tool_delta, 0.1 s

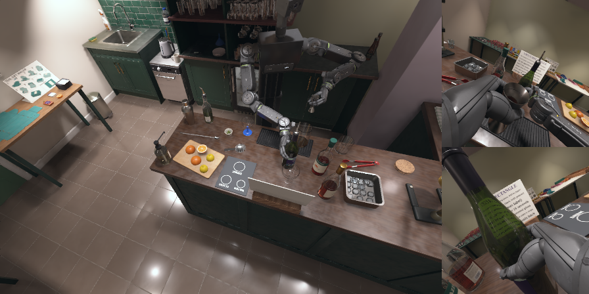R 315 1011 710, 54 33 -78, -82 -2 -57, 65, tips 12 4 105, 17 82 104, 3 80 106, -11 81 102, -25 80 90. L 455 865 974, -88 46 -14, -20 -8 98, 5, tips 13 -28 104, 20 -48 105, 5 -44 104, -9 -36 47, -18 -36 43. Base. Camera 1141, -8 79 61, 99 10 0

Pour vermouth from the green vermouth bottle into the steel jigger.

R500500499500500500485t504551484i500483502m501480498r501492501l500500500 L500500500500500500495t503490498i498507497m500501499r500500500l500500500 B500500500
